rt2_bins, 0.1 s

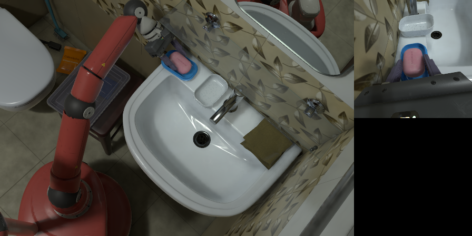R 468 -414 892, -42 -65 -63, -84 54 0, 55. Camera -131 -268 2046, 32 -11 -94, -4 -99 10

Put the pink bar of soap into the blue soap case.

0 128 128 128 128 128 128 94
